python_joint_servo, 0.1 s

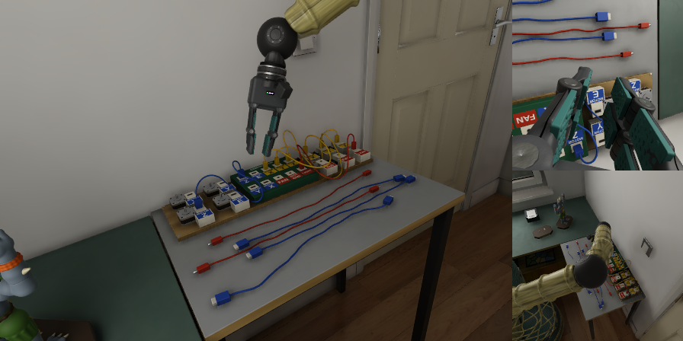R joints 123 22 49 101 -40 -46 75, 722 50 907, -8 38 -92, 48 82 30, 25. Torso joints 544. Base. Camera 182 390 1174, 76 -46 -46, -56 -82 -11
arm.servo_j([2.141, 0.388, 0.855, 1.757, -0.699, -0.794, 1.302])
arm.gripper.move(0.025)
torso.move(0.544)
base.move(0.000, 0.000, 0.000)

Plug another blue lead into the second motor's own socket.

arm.servo_j([2.102, 0.418, 0.874, 1.789, -0.615, -0.747, 1.362])
